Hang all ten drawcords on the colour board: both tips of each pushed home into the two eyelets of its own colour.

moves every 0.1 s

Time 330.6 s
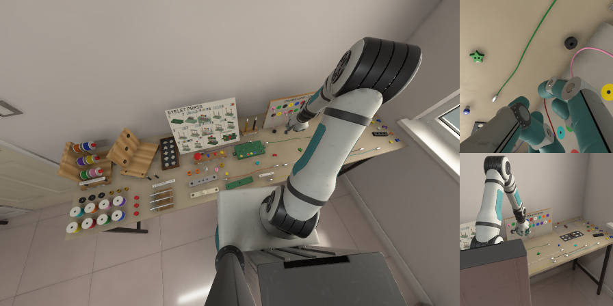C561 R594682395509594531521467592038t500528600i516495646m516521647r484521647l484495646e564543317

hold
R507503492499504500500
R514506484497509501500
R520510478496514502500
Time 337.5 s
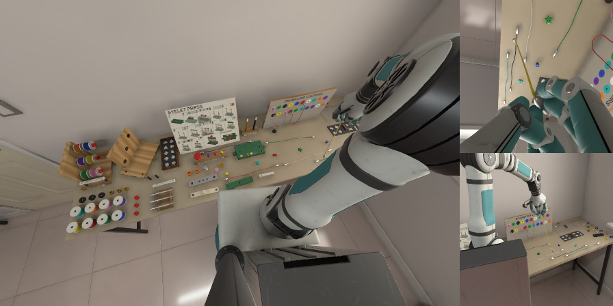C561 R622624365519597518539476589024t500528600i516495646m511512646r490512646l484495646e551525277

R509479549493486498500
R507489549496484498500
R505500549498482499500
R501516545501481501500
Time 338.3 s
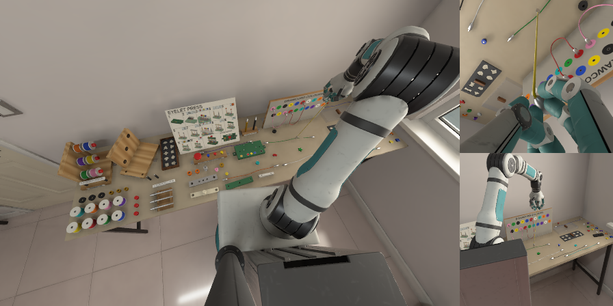C561 R623634405504597524492476597024t500528600i515495646m511512646r490512646l484495646e569538307

R500514529504493505500
R497511522502495503500
R494511517501496502500
R491511514499497501500
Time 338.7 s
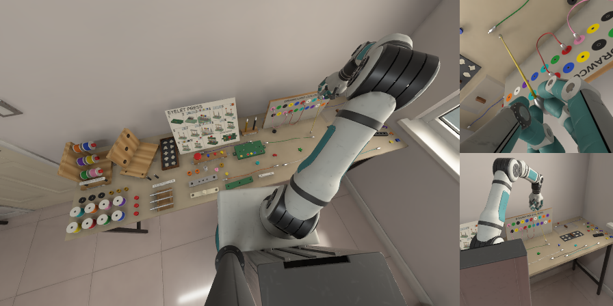C561 R621640415497597526485474596024t500528600i515495646m511512646r490512646l484495646e573545315

R489511513498497501500
R487511512497497500500
R485511510497498499500
R483510508497498499500
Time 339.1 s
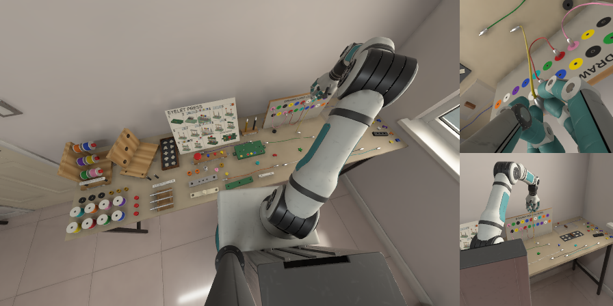C561 R615645420497598521482479596024t500528600i515495646m511512646r490512646l484495646e573550321

R482509507497498499500
R479510507496497499500
R474510508496496500500
R469509507496496500500
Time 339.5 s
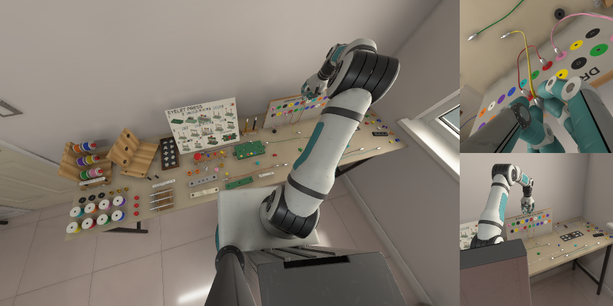C561 R605650424496599515477485596024t500528600i515495646m511512646r490512646l484495646e570553326

R468507505496496499500
R472505503497497499500
R480503502498498499500
R490501500
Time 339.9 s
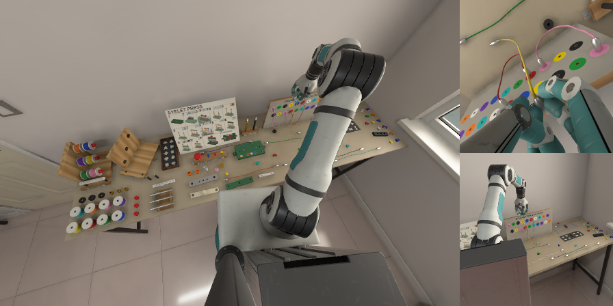C561 R595652425498599510472490596024t500528600i515495646m511512646r490512646l484495646e566553328

hold
hold
hold
hold
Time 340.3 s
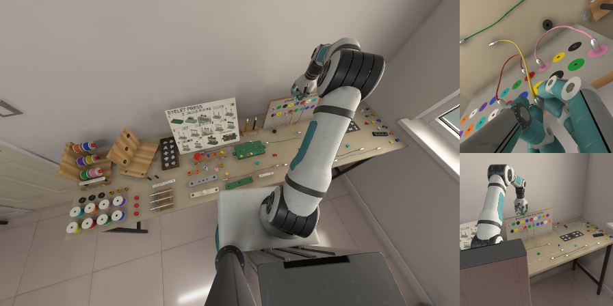C561 R595652425498599510472490596024t500528600i515495646m511512646r490512646l484495646e565553328

hold
R501498499
hold
hold
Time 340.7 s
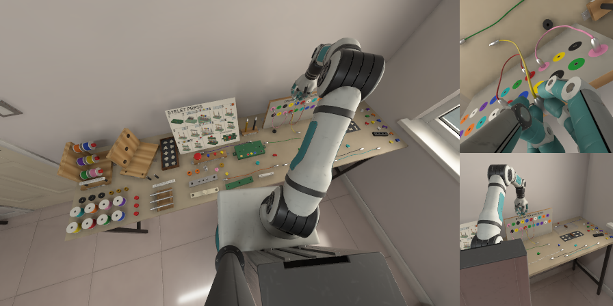C561 R595652425498599510473490596024t500528600i515495646m511512646r490512646l484495646e565553328

R500499499
hold
hold
R500499499
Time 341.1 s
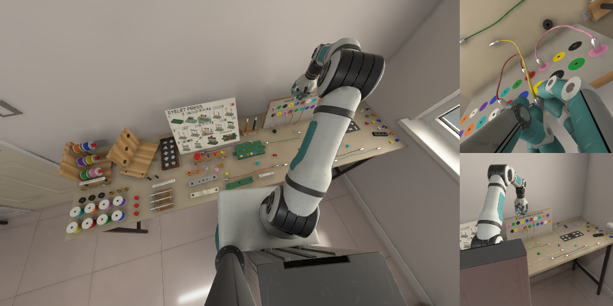C561 R595652425498599510473490596024t500528600i515495646m511512646r490512646l484495646e565553328

hold
hold
R498501506499500500500
R495503515497500500500
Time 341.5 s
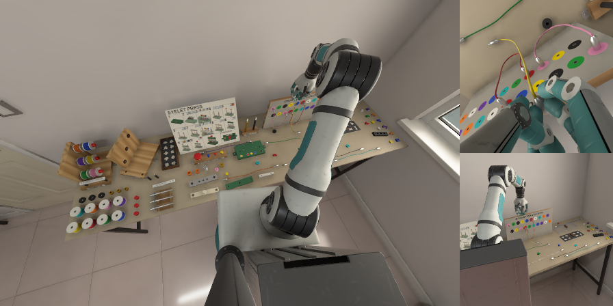C561 R594653428498600509473491596024t500528600i515495646m511512646r490512646l484495646e565555330

R493507520496500499500
R493509520496500499500
R495510513497500499500
R499510505
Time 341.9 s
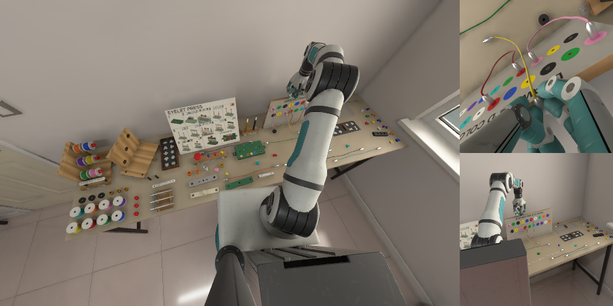C561 R592657434499600503472497596024t500528600i515495646m511512646r490512646l484495646e565565338

R500506500
hold
hold
hold
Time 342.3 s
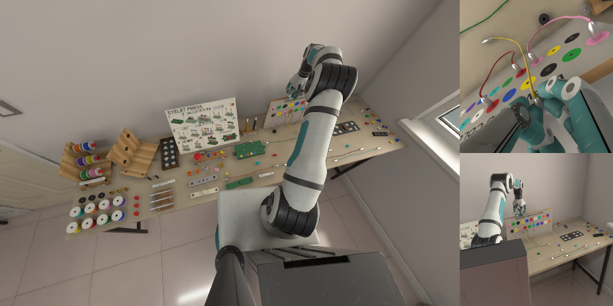C561 R592658435499600504472496596024t500528600i515495646m511512646r490512646l484495646e565566338

Rm502503500r497504500
Rm506508499r494508499
Rr494508499
Rm505508499r495508499
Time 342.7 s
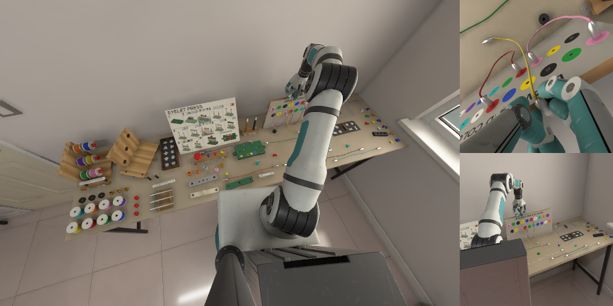C561 R592658435499600504472496596035t500528600i515495646m516519645r485519645l484495646e565566338

Rm503505501r497505501
Rm500502501r500502501
hold
Rm498499501
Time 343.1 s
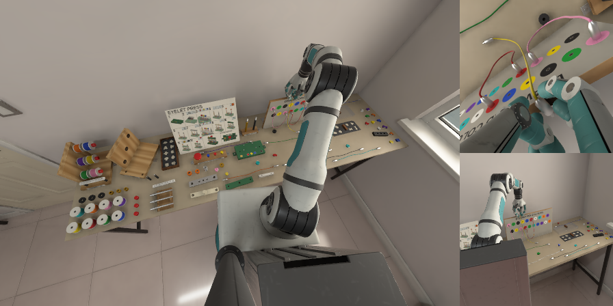C561 R592658435499600504472496596039t500528600i515495646m517522646r484522646l484495646e565566338

hold
hold
hold
hold
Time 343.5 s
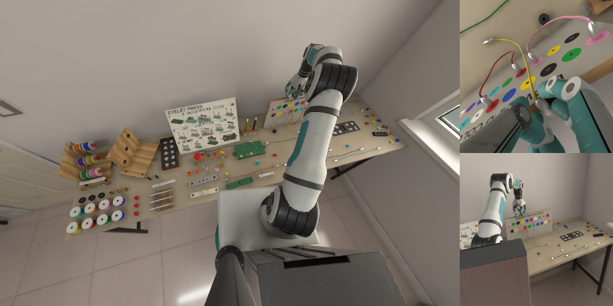C561 R592658435499600504472496596038t500528600i515495646m516521647r484522646l484495646e565566338

hold
hold
hold
R500500498503499501500
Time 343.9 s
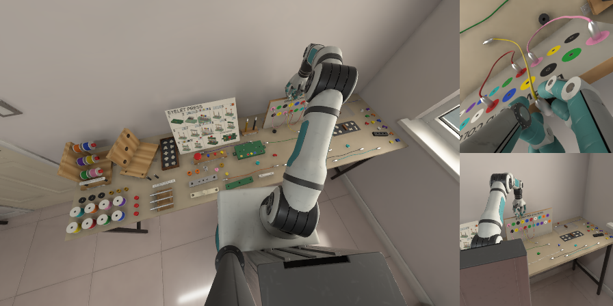C561 R592658435499600504472496596038t500528600i515495646m516521647r484522646l484495646e565566338

R500501497506499502500
R501500497508500503500
R501500497510500503500
R501501497510499502500
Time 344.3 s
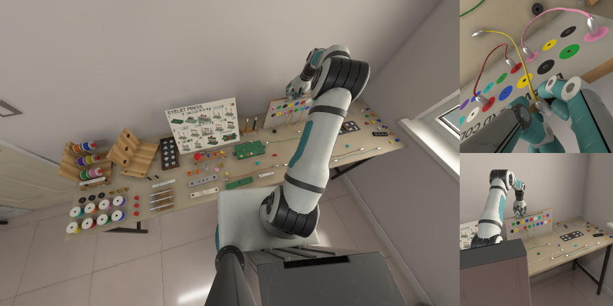C561 R592659434495598517472482594038t500528600i515495646m516521647r484522646l484495646e566560334

R500501497509499502500
R500501498509499503500
R501501498508500503500
hold
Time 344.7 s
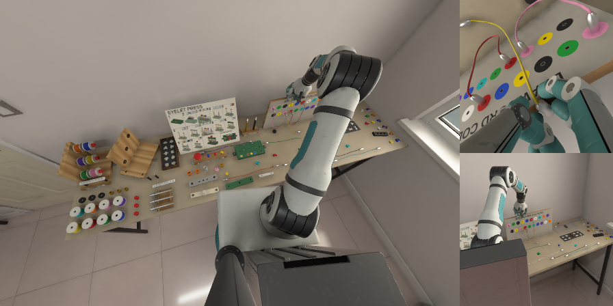C561 R592660434491596528472470591038t500528600i515495646m516521647r484522646l484495646e567556330

hold
R499499500
hold
R500499499501500500500
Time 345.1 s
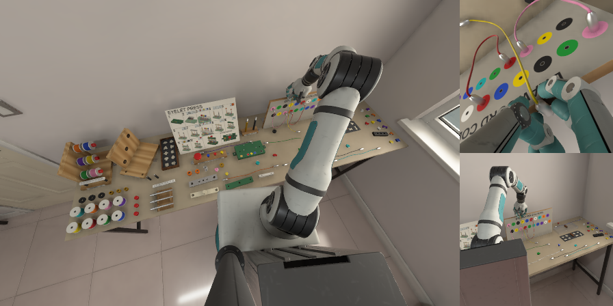C561 R592660434491595528472470591038t500528600i515495646m516521647r484522646l484495646e567556330

hold
Ri485505494m496495500r504494501l514505494
hold
Ri485505493m497496500r504495500l514505493
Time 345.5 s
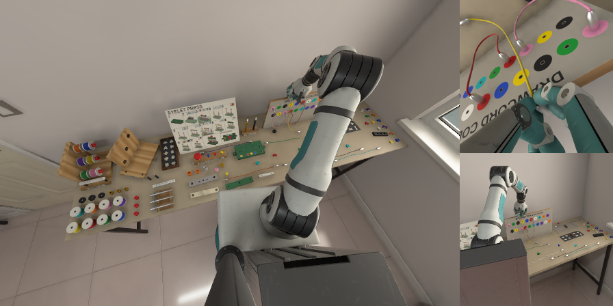C561 R592660435491595529472469591033t500528600i507499644m513518647r486519648l492498644e567555330

Ri486504492r504495499l514504492
Ri484503489m498498500r506493497l516503491
Ri484503489m497498499r507491496
Rm496497499r507491495
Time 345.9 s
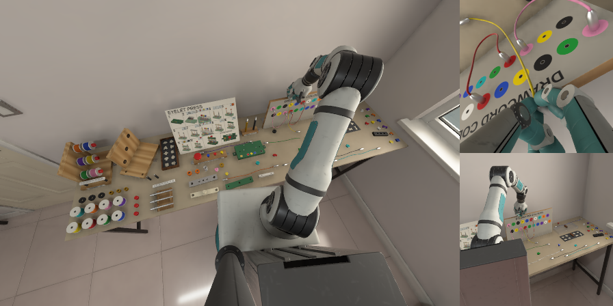C561 R592660435491595529472469591030t500528600i507500644m513517647r488516647l492500644e567555330

Ri483502489m496497498r507492495
Rm495496497r507493494
hold
hold
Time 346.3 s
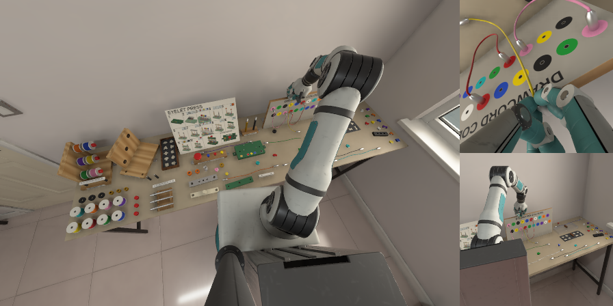C561 R592660435491595529472469591028t500528600i507499644m512517647r488513645l493499645e567555330

hold
R501494494
R502489488502500500500
R506490476506500501500
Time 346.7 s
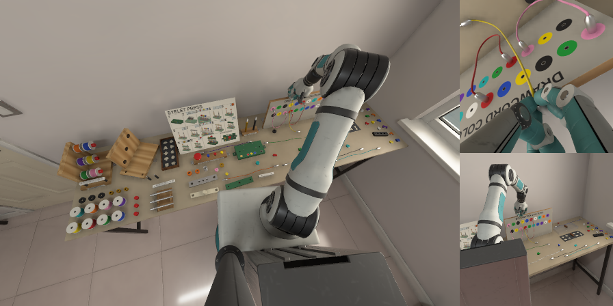C561 R593657431490594531472467590028t500528600i507499644m512516647r488513645l493499645e567553327

R509495464508501502500
R509503459508501503500
R506511462508501503500
R499525474
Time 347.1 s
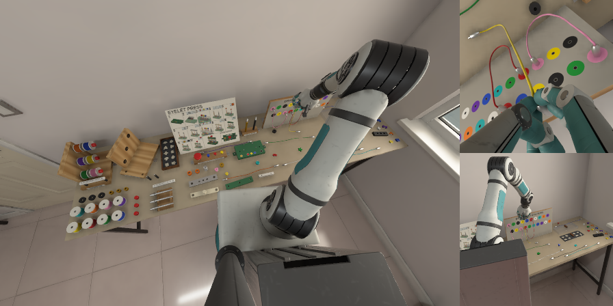C561 R596660416487589543475455586028t500528600i507499644m512516647r488513645l493499645e568544316

R491535487502500501500
R486541494
R486540497
R486540499
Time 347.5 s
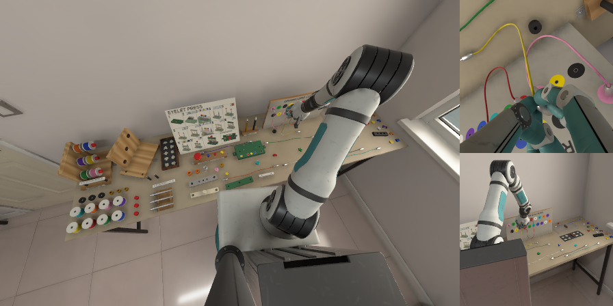C561 R591678414487589543475455586028t500528600i507499644m512516647r488513645l493499645e569548321

R487539501
R490534509
R492527516
R493516518
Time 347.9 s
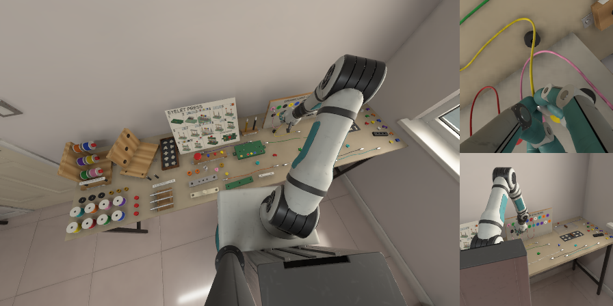C561 R586693418487589543475455586028t500528600i507499644m512516647r488513645l493499645e570557330

R495507515
R498501508
R499500501
hold
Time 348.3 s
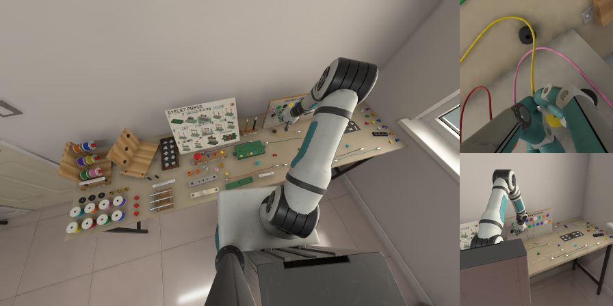C561 R585694422487589543475455586028t500528600i507499644m512516647r488513645l493499645e570560333

hold
hold
hold
hold
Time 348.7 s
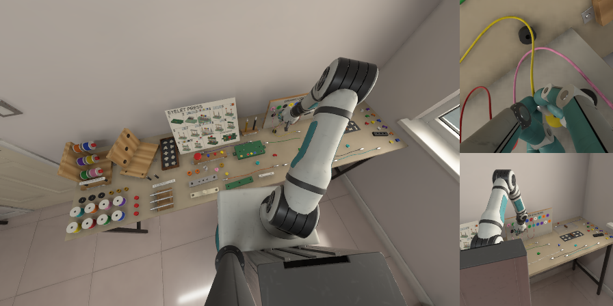C561 R585694422487589543475455586028t500528600i507499644m512516647r488513645l493499645e570560333

hold
hold
hold
hold
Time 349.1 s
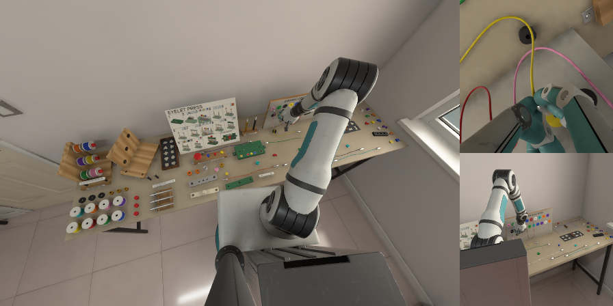C561 R585694422487589543475455586028t500528600i507499644m512516647r488513645l493499645e570560333

hold
R499498502500500499500
R499498504499500498500
R498498504
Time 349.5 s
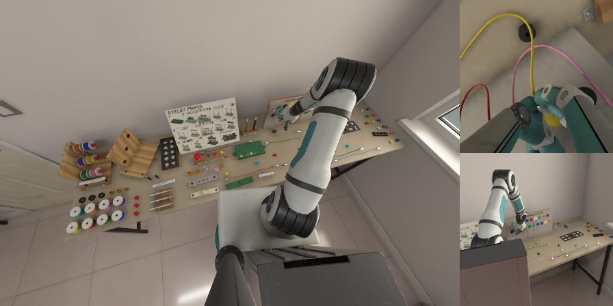C561 R585694423488590543475456586028t500528600i507499644m512516647r488513645l493499645e569560333

R498499503
R499499502
R499499502
R499499502
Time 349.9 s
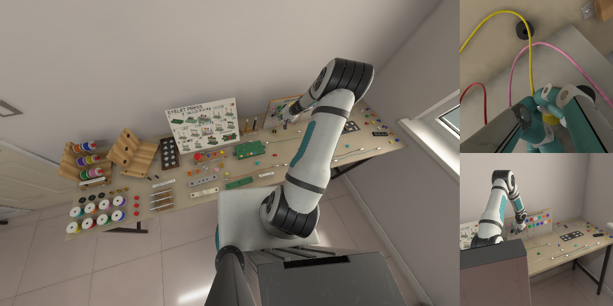C561 R584694424488590542475456586027t500528600i507499645m512516647r488512645l493499645e569561334

R499499502501500500500
R499498503503500501500
R499498504505500502500
R499498505506500502500
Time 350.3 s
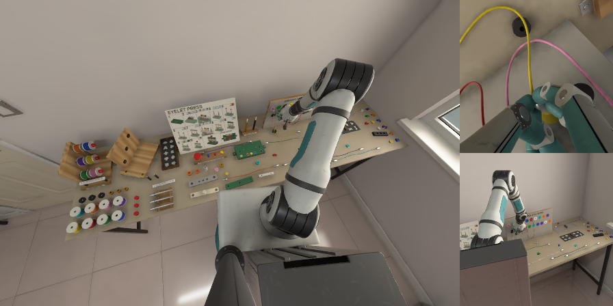C561 R584694426486588546476452584025t500528600i507496645m512514646r489510644l493496645e569561334

R499498505506500501500m500504501r499510505
R499497505505500501500i483507488m500507502r499516506l515507490
R498497505505500501500m500510503r499520507
Rm500508502r499517504
